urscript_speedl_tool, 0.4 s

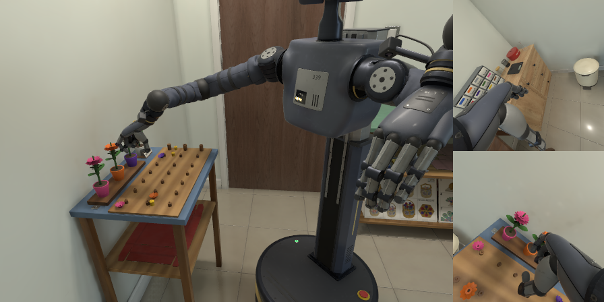R -353 439 939, -3 100 -1, -99 -3 13, 27, tips 16 18 107, 16 75 107, 6 43 74, -10 40 66, -22 39 60. L 225 227 357, 0 100 0, 85 0 53, 96, tips 15 12 123, 21 -106 124, 4 -106 125, -13 -107 122, -28 -104 102. Base. Camera 588, -2 43 90, 100 5 0

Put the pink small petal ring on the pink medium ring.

speedl(in_tool([0.203, 0.030, 0.129, 0.00, -0.02, 0.23]), a=5) # right
rq_move(184) # right
set_thumb([0.000, 0.000, 0.000]) # right
set_index([0.000, 0.000, 0.000]) # right
set_middle([0.000, 0.000, 0.000]) # right
set_ring([0.000, 0.000, 0.000]) # right
set_little([0.000, 0.000, 0.000]) # right
speedl(in_tool([0.000, 0.000, 0.000, 0.00, 0.00, 0.00]), a=5) # left
rq_move(0) # left
set_thumb([0.000, 0.000, 0.000]) # left
set_index([0.000, 0.000, 0.000]) # left
set_middle([0.000, 0.000, 0.000]) # left
set_ring([0.000, 0.000, 0.000]) # left
set_little([0.000, 0.000, 0.000]) # left
set_base([0.000, 0.000, 0.000])
